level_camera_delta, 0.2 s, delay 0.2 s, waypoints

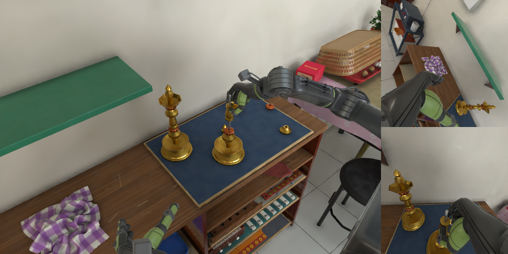R 90 617 775, -51 86 -7, -18 -3 98, 8, tips 18 30 107, 18 61 108, 7 45 63, -10 43 56, -22 42 51. L -116 510 313, 6 24 97, 91 -41 4, 96, tips 15 12 123, 21 -106 124, 4 -106 125, -13 -107 122, -28 -104 102. Base. Camera 841, -4 66 75, 100 6 0

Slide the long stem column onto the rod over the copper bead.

R500550500500500500498t500499500i500501500m500500500r500500500l501499500 L500500500500500500500 B500500500
